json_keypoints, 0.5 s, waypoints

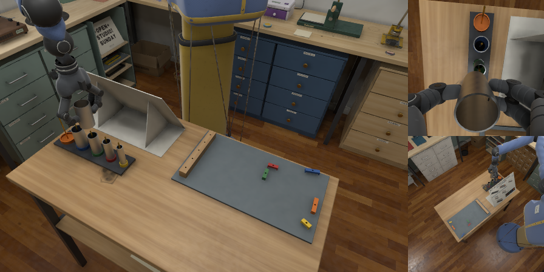R 489 -640 217, 1 1 -100, -73 69 0, 42, tips 0 -34 159, 15 29 160, -15 31 160. Base. Camera 1317 -474 853, -68 22 -70, 28 96 3
{"arm": {"points": [487.9, -641.0, 337.0, 511.4, -661.5, 217.1, 466.6, -619.1, 216.9], "thumb": [0.0, -34.2, 158.9], "index": [15.2, 29.2, 159.8], "middle": [-15.2, 30.9, 159.6]}, "base": [0.0, 0.0, 0.000]}

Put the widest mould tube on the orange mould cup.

{"arm": {"points": [370.8, -752.0, 329.5, 388.4, -767.9, 209.6, 354.2, -735.5, 209.5], "thumb": [0.0, -19.8, 151.8], "index": [15.2, 17.6, 154.6], "middle": [-15.2, 18.6, 155.0]}}
